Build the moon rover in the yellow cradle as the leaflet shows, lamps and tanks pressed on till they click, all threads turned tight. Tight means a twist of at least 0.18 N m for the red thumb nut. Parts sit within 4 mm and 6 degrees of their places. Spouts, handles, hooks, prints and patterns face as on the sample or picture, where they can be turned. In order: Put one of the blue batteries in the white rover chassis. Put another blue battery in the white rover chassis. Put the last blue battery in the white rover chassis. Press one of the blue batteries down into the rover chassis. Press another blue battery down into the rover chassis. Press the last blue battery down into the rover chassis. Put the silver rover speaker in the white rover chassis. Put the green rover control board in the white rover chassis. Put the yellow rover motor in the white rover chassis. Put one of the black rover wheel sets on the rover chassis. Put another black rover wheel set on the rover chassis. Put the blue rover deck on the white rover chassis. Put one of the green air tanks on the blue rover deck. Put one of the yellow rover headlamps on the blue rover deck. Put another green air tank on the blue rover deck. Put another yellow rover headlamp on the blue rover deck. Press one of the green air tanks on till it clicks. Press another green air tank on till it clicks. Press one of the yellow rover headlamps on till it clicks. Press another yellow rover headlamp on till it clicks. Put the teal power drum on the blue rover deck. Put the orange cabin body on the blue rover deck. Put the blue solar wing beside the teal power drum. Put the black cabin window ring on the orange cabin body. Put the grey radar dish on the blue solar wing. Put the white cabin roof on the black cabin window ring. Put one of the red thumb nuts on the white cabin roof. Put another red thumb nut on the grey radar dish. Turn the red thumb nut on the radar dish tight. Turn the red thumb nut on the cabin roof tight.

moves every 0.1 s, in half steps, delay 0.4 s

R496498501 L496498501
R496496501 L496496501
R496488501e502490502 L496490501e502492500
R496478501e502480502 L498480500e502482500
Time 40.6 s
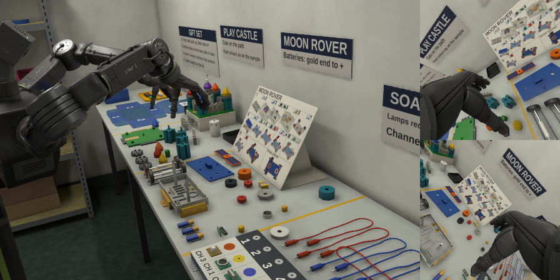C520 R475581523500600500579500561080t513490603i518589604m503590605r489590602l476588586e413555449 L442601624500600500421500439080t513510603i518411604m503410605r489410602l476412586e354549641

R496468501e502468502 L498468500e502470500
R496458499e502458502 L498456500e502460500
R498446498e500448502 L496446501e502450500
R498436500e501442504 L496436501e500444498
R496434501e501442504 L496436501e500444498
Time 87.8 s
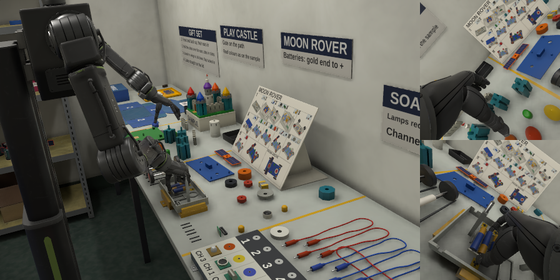C520 R456658560493598516592500538038t512504605i512572605m505538553r491535547l482535543e436593471 L440627656500600500402500479080t513510603i518411604m503410605r489410602l476412586e364531665

Rm500500505r500499503l501499504
Rm500500505r500500502l501499503
Rr500500502l501499503
hold
Rr500500502l500500501
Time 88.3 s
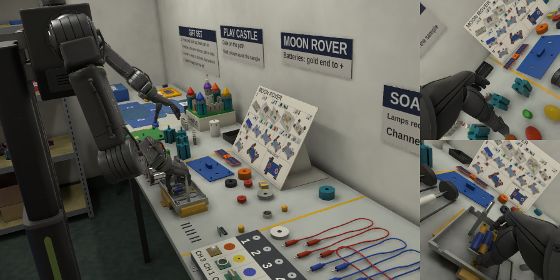C520 R456658560493599516592500538038t512504605i512574605m505537557r491534551l482534546e436593471 L439626656500600500402500479080t513510603i518411604m503410605r489410602l476412586e364531665

R500486498r500500502
R500464498
R500434498t501501500
R498402498r500500501l500500501
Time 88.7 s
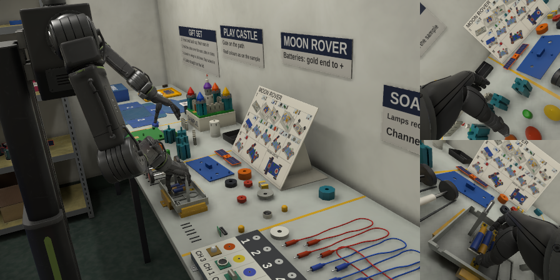C520 R456658560493599516592500538038t512504605i512573605m505537562r492534553l482533549e436593471 L439627656500600500402500479080t513510603i518411604m503410605r489410602l476412586e364531665

R498394498e520488485
R497404496m500500501e521490491
R497432496
R498462498
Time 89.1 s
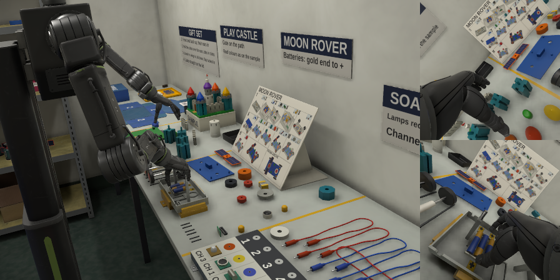C520 R456649560493598516592500538037t512505605i512573605m505537562r492534555l482533549e437592469 L439627656500600500402500479080t513510603i518411604m503410605r489410602l476412586e364531665

R500484498
hold
hold
hold
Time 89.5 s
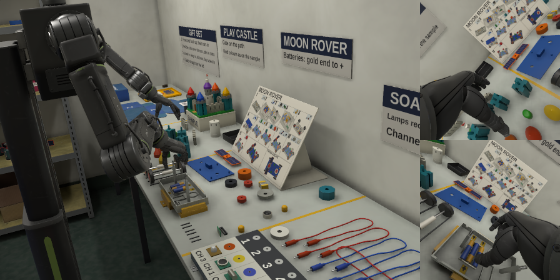C520 R456636560493599516592500538037t513505605i512573605m505537563r492534555l482533550e440591467 L440627656500600500402500479080t513510603i518411604m503410605r489410602l476412586e364531665

Rt504502500i500503500m500500501
Rt526516499i502513498m500500513r500499504l501500501
Rt544537489i505529491m498524538r499507529l500500513
Rt542555473i507539481m498569536r495543545l494518534
Rt515563462i508532480m499585511r494580527l485553531
Rt491550467m501565488r495580497l484568507
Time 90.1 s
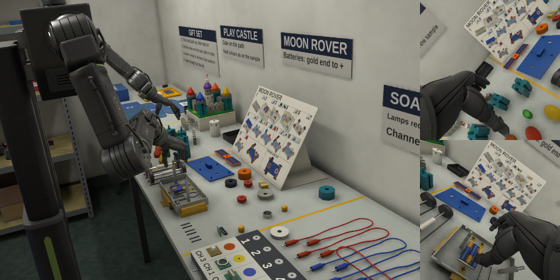C520 R456635560493599516592500538037t515506605i512575605m505537564r492534555l482533550e440591467 L439626656500600500402500479080t513510603i518411604m503410605r489410602l476412586e364531665

Rt484528481i503507493l487549491
Rt491509494i500499501m500506495l496516492
Rt497496504i495481516m499483510r500496502l498502498
Rt495483511i492454525m499443513r502459517l502483509
